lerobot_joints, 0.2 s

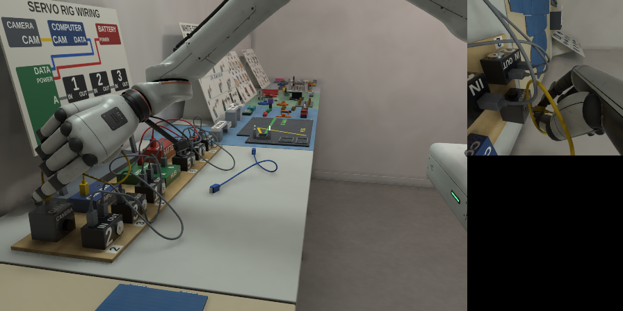R joints -1 53 78 -73 -55 10, 864 193 96, 77 19 -61, -17 98 10, 0, tips 31 64 174, 31 95 180, 8 53 98, -14 52 85, -30 52 79. Torso joints 584. Base. Camera 402 775 344, 21 -94 -28, -98 -22 1
{"j1.pos": -1.1, "j2.pos": 53.4, "j3.pos": 78.1, "j4.pos": -72.9, "j5.pos": -55.2, "j6.pos": 9.6, "grip.pos": 0, "thumb_x.pos": 31.4, "thumb_y.pos": 64.3, "thumb_z.pos": 173.5, "index_x.pos": 31.2, "index_y.pos": 94.8, "index_z.pos": 179.8, "middle_x.pos": 7.9, "middle_y.pos": 52.5, "middle_z.pos": 97.7, "ring_x.pos": -13.9, "ring_y.pos": 52.2, "ring_z.pos": 85.1, "little_x.pos": -30.0, "little_y.pos": 52.2, "little_z.pos": 79.4, "t1.pos": 584.2, "forward.pos": 0.0, "left.pos": 0.0, "turn_left.pos": 0.0}

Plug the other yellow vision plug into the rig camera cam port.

{"j1.pos": -1.0, "j2.pos": 53.5, "j3.pos": 78.2, "j4.pos": -72.4, "j5.pos": -55.6, "j6.pos": 9.4, "grip.pos": 0, "thumb_x.pos": 31.6, "thumb_y.pos": 76.5, "thumb_z.pos": 168.5, "index_x.pos": 30.3, "index_y.pos": 79.8, "index_z.pos": 176.0, "middle_x.pos": 7.9, "middle_y.pos": 52.6, "middle_z.pos": 97.7, "ring_x.pos": -14.0, "ring_y.pos": 51.5, "ring_z.pos": 85.7, "little_x.pos": -29.1, "little_y.pos": 52.3, "little_z.pos": 79.4, "t1.pos": 584.1, "forward.pos": 0.0, "left.pos": 0.0, "turn_left.pos": 0.0}
